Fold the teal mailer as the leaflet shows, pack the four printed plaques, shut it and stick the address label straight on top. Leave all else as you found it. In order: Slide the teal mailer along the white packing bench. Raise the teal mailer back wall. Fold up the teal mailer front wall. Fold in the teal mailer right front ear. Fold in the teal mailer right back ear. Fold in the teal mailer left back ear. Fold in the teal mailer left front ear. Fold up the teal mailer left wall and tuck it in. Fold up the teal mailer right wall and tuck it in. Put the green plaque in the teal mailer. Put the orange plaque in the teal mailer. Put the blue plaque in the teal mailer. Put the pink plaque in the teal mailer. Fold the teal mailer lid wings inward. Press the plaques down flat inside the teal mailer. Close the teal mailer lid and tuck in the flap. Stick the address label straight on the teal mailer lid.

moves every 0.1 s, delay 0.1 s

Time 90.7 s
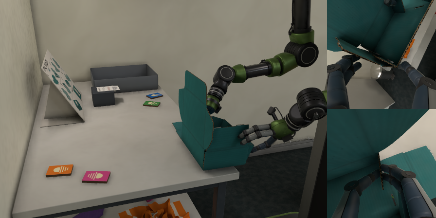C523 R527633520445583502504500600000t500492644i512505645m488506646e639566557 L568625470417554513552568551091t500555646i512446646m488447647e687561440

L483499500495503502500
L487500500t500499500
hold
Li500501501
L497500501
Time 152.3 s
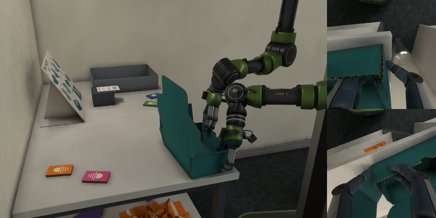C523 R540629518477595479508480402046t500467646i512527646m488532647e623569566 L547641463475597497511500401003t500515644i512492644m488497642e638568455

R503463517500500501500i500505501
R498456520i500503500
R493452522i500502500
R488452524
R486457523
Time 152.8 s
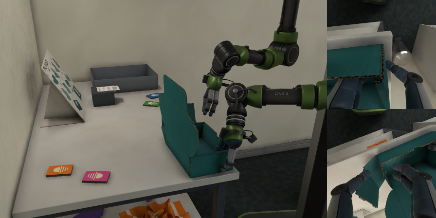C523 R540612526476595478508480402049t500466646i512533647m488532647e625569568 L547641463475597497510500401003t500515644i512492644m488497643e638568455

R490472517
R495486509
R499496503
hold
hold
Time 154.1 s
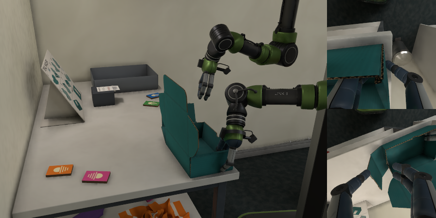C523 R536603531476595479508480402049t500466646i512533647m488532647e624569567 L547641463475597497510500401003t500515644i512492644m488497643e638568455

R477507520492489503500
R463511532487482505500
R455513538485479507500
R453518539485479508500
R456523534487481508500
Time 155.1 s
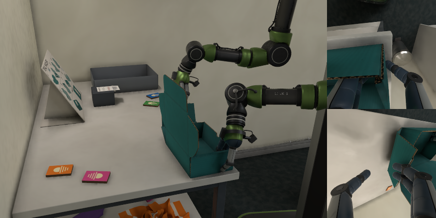C523 R512621545480582447545460420049t500466646i512533647m488532647e617568567 L547641463475597497510500401003t500515644i512492644m488497643e638568455

R510500467502501499500
R512491465503501499500
R513489464504501498500
R514491463505502498500
R514495462506502498500
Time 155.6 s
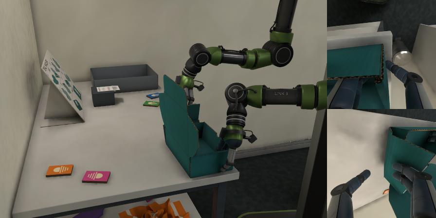C523 R517619530480585452543463418049t500466646i512533647m488532647e618568565 L547641463475597497510500401003t500515644i512492644m488497643e638568455

R514500462507502498500
R513505463507502497500
R512508468507502497500i500501500
R509509474507502497500
R506506483i500503500
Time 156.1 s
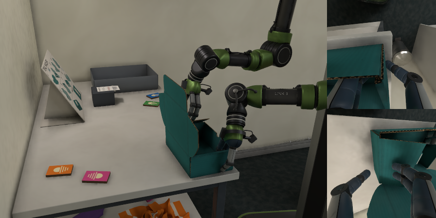C523 R522621516482591462539471413049t500466646i512531646m488532647e615568562 L547641463475597497510500401003t500515644i512492644m488497643e638568455

R503503491
Ri500504501
hold
hold
hold
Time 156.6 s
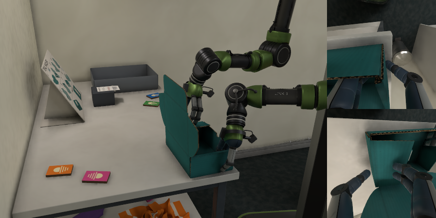C523 R522622514483591463538472412050t500466646i512533647m488532647e614568561 L547641463475597497510500401003t500515644i512492644m488497643e638568455

R502508497503501499500
R504517495506502499500
R504523495508502498500
R503524496508501499500
R501517498505501499500
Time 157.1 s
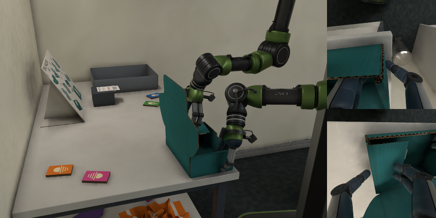C523 R523628512484594471536478409050t500466646i512534647m488532647e611567559 L547641463475597497510500401003t500515644i512492644m488497643e638568455

hold
hold
Ri500499500
Ri500498500
hold
R500502502t500509500i500499500m500491500
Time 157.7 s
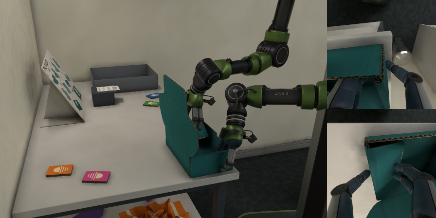C523 R524630512484595472535479409051t500466646i512535647m488532647e611567558 L547641463475597497510500401003t500515644i512492644m488497643e638568455

R499503504501500501500t500512500i500500499m500488500
R497506507502500501500t500503500i500499500m500499500
R497508509503500501500t500502498i500495499m500497498
R497510509504501501500m500497498
R497512507504501502500t500504499i500492500m500493499
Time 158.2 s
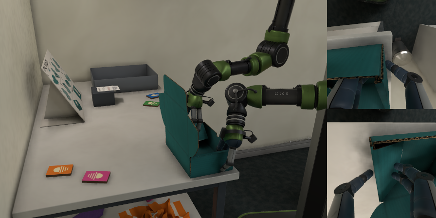C523 R523633515483595475535482408042t500473644i512535646m488530647e611567558 L547641463475597498510500401003t500515644i512492644m488497643e638568455

R498513505504501502500i500492500
R499511503m500494499
Rt500502500i500495499m500495499
Rt500503499i500495499m500494499
Rt500504499i500495499m500494499
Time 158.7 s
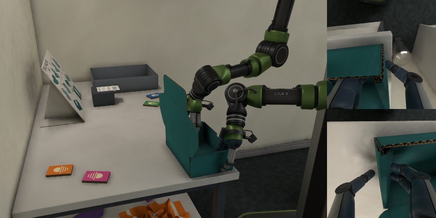C523 R522637516482596478535486407032t500478644i512528646m488525646e610567558 L547641463475597497510500401003t500515644i512492644m488497643e638568455

R500500500t500505499i500494499m500494499 L500500500500500500500m500517490
Rt500505499i500494499m500493499
Rt500505499i500494499m500493499
Rt500505499i500493499m500492499
Rt500505499i500493499m500492499
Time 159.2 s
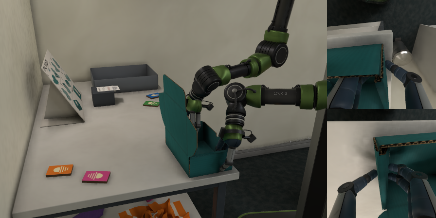C523 R522637516482596479535486407020t500484643i512522645m488519646e610567558 L546641464475597498511500401003t500514645i512491645m488496643e638569455

Rt500506498i500493499m500492498
R501501501t500508498i500492499m500491498 L504504500
R502503502t500509497i500492498m500490497 L506507500499502500500
Rt500510497i500491498m500489497 L507508500
Rt500508497m500490497 L507508500
Rt500505499i500494499m500492498
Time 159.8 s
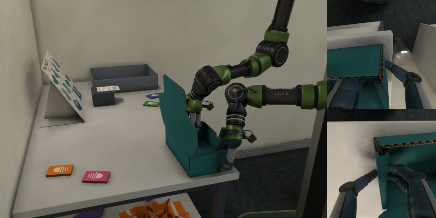C523 R522637516481596478535486407019t500484644i512521646m488519646e610567558 L546641464475597497510500400003t500514645i512491645m488496643e638568455

R501503501t500502500i500496499m500494499 Lt500470483i500521490m500515493
Rt500501500i500498499m500496499
Rt500499501i500499500m500497500
Rt500503499i500496499m500494498
R501503502501500500500t500514494i500488496m500486495
R501503502502501500500t500518492i500484495m500483494
R502503503t500517492i500484495m500482494
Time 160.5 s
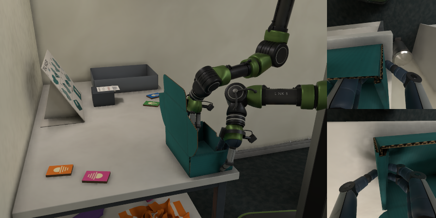C523 R522637516481596479535486407017t500485643i512521645m488519646e610567558 L546641464475597497510500400003t500514645i512491645m488496643e638568455

R502504504t500517492i500484495m500482494
Rt500518492
R502505504502501500500t500518491i500483494m500481493
R502508504t500518491i500482494m500480493
R502511504t500519490m500479492
R502514504i500481493m500478492
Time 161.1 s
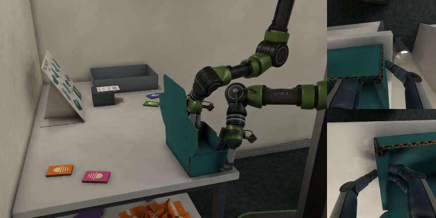C523 R522637516480596480534487407017t500486643i512521645m488519646e610567558 L546641464475597497510500400003t500514645i512491645m488496643e638568455

R502516504t500520490i500480493
R502517504
R502517504t500521489i500479493m500477492
hold
Rt500522488i500478493m500476491
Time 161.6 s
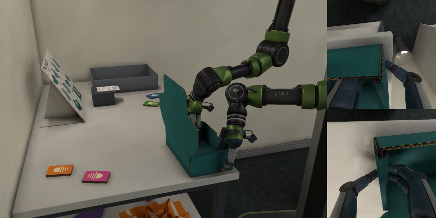C523 R522638516480596479534487407016t500487642i512521645m488519645e610567558 L547641464475597497510500401003t500514645i512491645m488496643e638568455

hold
hold
R502511503501500498500
R502506503500500498500
R502501502499499498500
R502497502497499498500
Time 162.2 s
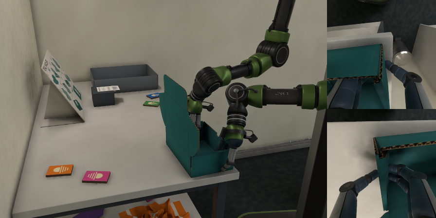C523 R522638517481596478534485407016t500487642i512521645m488519645e611567558 L547641464475597497510500401003t500514644i512491645m488496643e638569455

R501496503494498497500
R500496503492498497500 L503508498500501500500
R499497503491498497500
R499498503491498497500
Ri500477491m500475490
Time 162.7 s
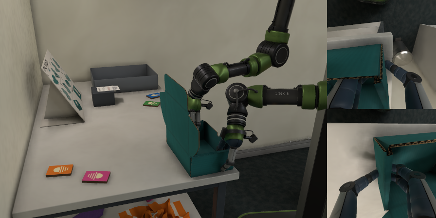C523 R523637517486593467536474410014t500488641i512520646m488518646e612568560 L547641464475597498510500400003t500513644i512491645m488495643e639568455

hold
hold
hold
Rt500520490i500483492m500480491
hold
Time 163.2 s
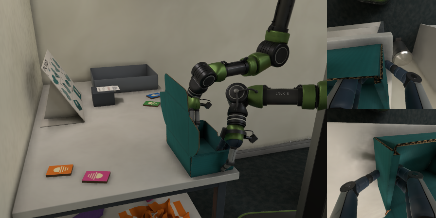C523 R522637517487592464536470412009t500489641i512516645m488515645e612568561 L547641464475597498510500400003t500513644i512491645m488495643e639568455

hold
Rt500515493i500488495m500484494
Rt500511496i500491497m500488496
Rt500512495m500487495
Rt500505504i500484495m500482494
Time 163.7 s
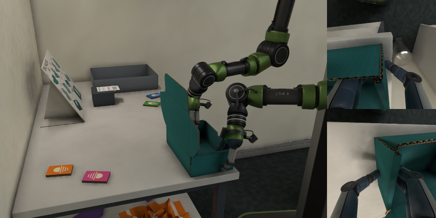C523 R522636518487592464537470412008t500490642i512515645m488514645e612568561 L547641464475597498510500400003t500513644i512491645m488495643e639568455

Rt500510502i500483494m500482492
Rt500510502
Rt500513500
Rt500518496
R500500499t500522490
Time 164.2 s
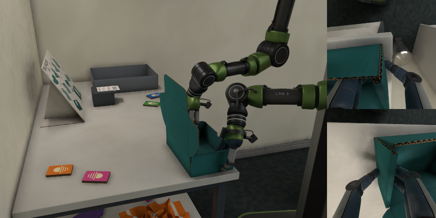C523 R522636518487593464536471411006t500489649i512512645m488512645e612568561 L547641464475597498510500400003t500513644i512491645m488495643e639568455

Rt500520488m500484492
hold
hold
hold
hold
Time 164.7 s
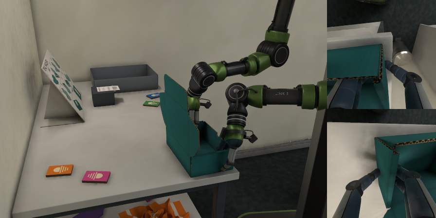C523 R522636518487593464536471411005t500490647i512512645m488512645e612568561 L547641464475597498510500400003t500513644i512491645m488495643e639568455

R501502498502500500500
R501504498505501502500
R501506497509502503500
R501508497511503504500
R501510497512503504500
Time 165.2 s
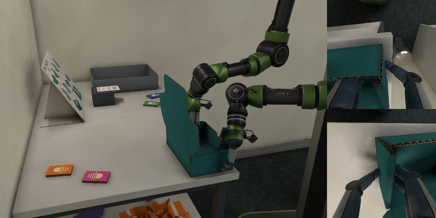C523 R522637518484595473535480409004t500491646i512512645m488512645e611567559 L547641464475597497510500400003t500513644i512491645m488495643e639568455

R501512497512503504500
R501513497509503502500
R501513498506502501500
hold
hold
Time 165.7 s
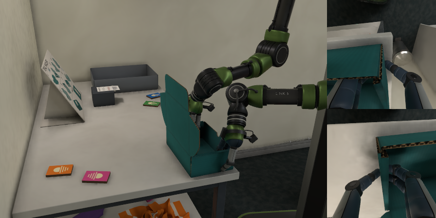C523 R522638517478596485533493406003t500491646i512512644m488512644e610567557 L547641464475597497510500401003t500513644i512491645m488495643e638568455

hold
R501509499 L503505499t500477489i500517493m500512495
R501507499 L503503499t500492497i500506498m500504498
R501504500500500500500 L503501500500501500500t500501500i500499500m500499500
R501501500 L502497500t500502500i500498500m500498500
R501500501 L500489499t500503500i500498500m500497500
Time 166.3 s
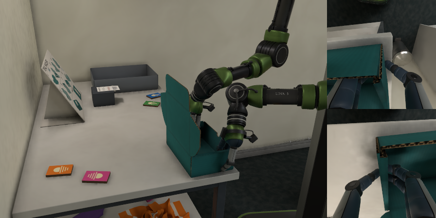C523 R522638517478596485533493406004t500491646i512512644m488512644e610567557 L547641464475597498510500400007t500515645i512489645m488494644e639569455

R501500501 L498478499t500504500i500497500m500497500
R501500501 L497464497t500512500i500487500m500485501
L497454496499499501500t500509500i500485500m500485502
L501448490500497500500i500489500m500487502
R501500503 L505448484500492500500t500502501i500496501
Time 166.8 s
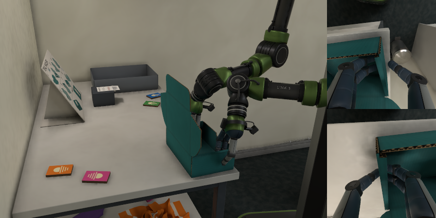C523 R522637517478596485533493406004t500491646i512512645m488512644e610567557 L546629463474597497510500401031t500526645i512475646m488480645e641568454

R499500508 L507457474500480499500i500500501m500496501
R497500514 L507467465501469500500
R495500522 L507478458502463506500
R492500529 L507484454503462512500
R491500537 L508488452503462517500
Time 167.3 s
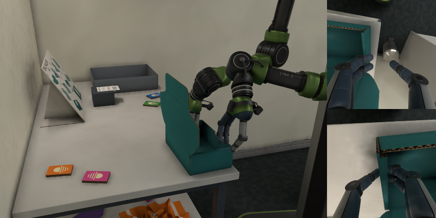C523 R521637523478596485533493406004t500491646i512512645m488512644e611567559 L548613449473596491545503411036t500527646i512474647m488474646e641568456

R489500544500501500500 L508488451503462519500
R487500551 L508488451505460521500
R484500556 L508488452507458522500
R483500560500501501500 L507489452509454523500
R483500563 L507489452512451524500
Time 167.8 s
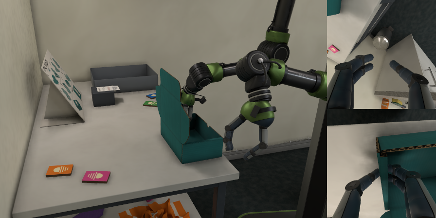C523 R515637543479597485532492406004t500491646i512512645m488512644e613568563 L551607427456587477582529452036t500527646i512474647m488474646e646568459

R483500564500501501500 L508488452515446525500
R483500562 L510488453518444526500
R486500552500501500500 L510489461517450523500
R489500542 L511492469516458518500
R491500534 L511493476515464515500
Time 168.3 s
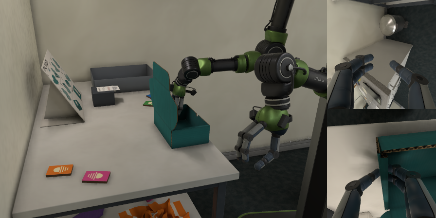C523 R508637568478596484531492405004t500491646i512512645m488512644e610568566 L554603408451577459574562528036t500527646i512474647m488474646e644568463

R492500531501501500500 L511493478514466514500
R493500528 L512494478515467513500
R494500525 L512494478515467512500
R494500524 L513494478516467511500
R494501525 L513493478517466511500
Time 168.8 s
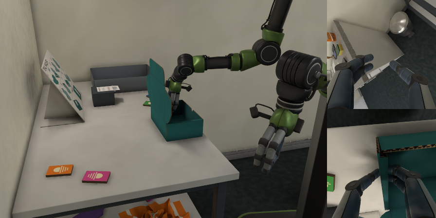C523 R504637581478596485530492405004t500491646i512512645m488512644e607567568 L559600398458578454535561571036t500527646i512474647m488474646e640568463

R493501528500501501500 L517491471522459512500
R492500530 L520489465526452513500
R493500528 L520489464526454511500
R494501523 L517491469522462508500
R497501515 L512494480514476504500
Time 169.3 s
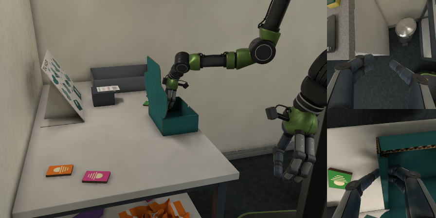C523 R501637593477596485529492405004t500491646i512512645m488512644e602566571 L566596384472588460474533591036t500527646i512474647m488474646e633569457

L507497490507488502500
hold
hold
hold
hold
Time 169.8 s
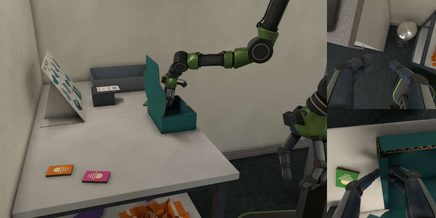C523 R500637595477596486529493405004t500491646i512512645m488512644e602566571 L568596381476590465459523588036t500527646i512474647m488474646e631569455

hold
L501499501
L502498501
hold
L502498501
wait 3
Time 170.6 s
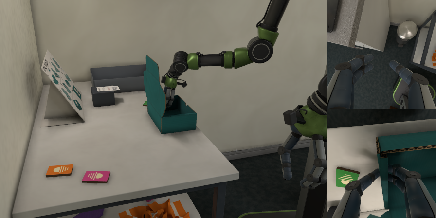C523 R500637595477596486529493405004t500491646i512512645m488512644e602566571 L569595381476590465459524588036t500527646i512474647m488474646e631569455

Rt500502499i500491497m500490496 L506497491505491500500t500506500i500494500m500493500
R501500500t500501500i500498500m500498500 L512494481510482501500t500515500i500485500m500485500
R501499500t500499500i500501500m500501500 L519492471516471501500t500522500i500478500m500478500
R501495500t500499499i500503500m500503500 L525491466520465501500t500524500i500476500m500476500
R501484499t500497500i500504500m500504500 L532491465522462499500
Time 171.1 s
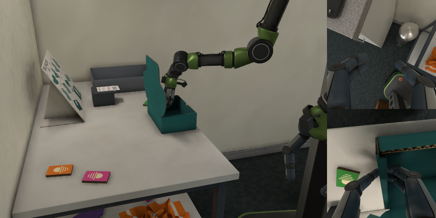C523 R500637596477596486529493405008t500488646i512513645m488514645e602566571 L574593373484595474435510576078t500549646i512453647m488453647e628568447

R501470499t500492499i500507500m500507500 L538492467521462497500
R503458499500503500500t500484499i500513501m500514501 L541493470519463495500t500503499
R507452497499508498500t500487499i500510501m500511501 L543493472517463493500
R515455492498519495500i500505501m500505501 L543493473513461493500
R522461486497531492500t500498500 L543494474508458495500
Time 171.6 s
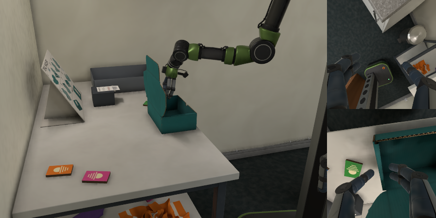C523 R502621594478597487520492402036t500473645i512525646m488526646e604566571 L591590359499600497404500530095t500557645i512445647m488444647e627566434

R529468481496542490500 L539495477503458497500
R531472477495547490500 L534495481500462498500
R530477471492546496500 L524496488499473499500
R528481465490543505500i500501500 L514497494499484500500
R526485460486541515500 L507499498499493500500
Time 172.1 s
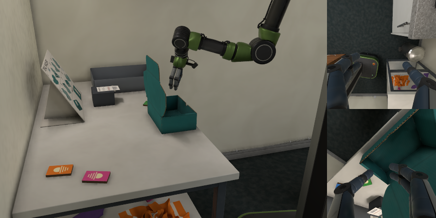C523 R514609583477597491458482411036t500473645i512525646m488526646e605567568 L604589352502600501402502481095t500557645i512445647m488444647e630566433

R525488459482539521500
R521490464480536519500
R517492471479532515500 L501499501
R513494476479530510500
R512495478478529508500
